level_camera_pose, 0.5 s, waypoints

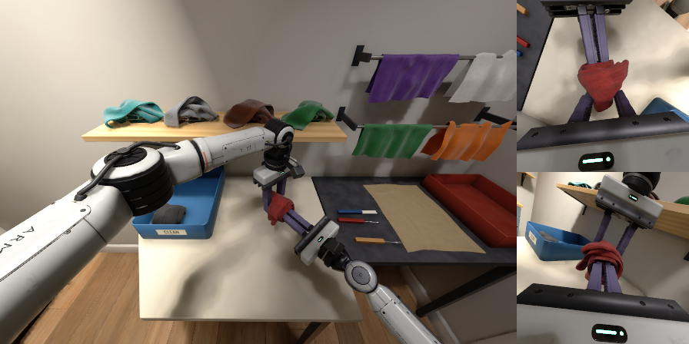R 70 433 367, -63 0 78, 75 -27 61, 6. L 50 442 391, 1 100 0, -77 0 -63, 43. Base. Head 0 38. Camera 577, 0 61 79, 100 0 0
R518608342437500578575473561006 L513611348501600500423500437043 B500500500 E500500

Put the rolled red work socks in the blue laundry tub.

R518608342437500578575473560008 L512611348501600500422501437033
